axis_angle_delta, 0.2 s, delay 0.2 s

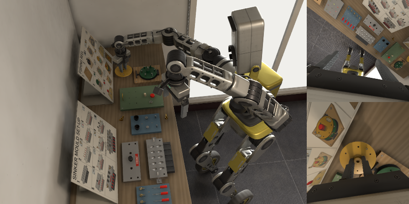R 360 -664 879, 0 0 -100, -94 -35 0, 23. L 446 40 1303, 0 0 -100, 0 -100 0, 110. Base. Camera 861 649 2166, -31 -58 -76, -86 50 -3

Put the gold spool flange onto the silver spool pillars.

right position: -5.5 3.4 4.7; rotation: 0.00 0.00 -1.00 0.5; gripper: 0.0
left position: 0.0 0.0 0.0
base: 0.0 0.0 0.0
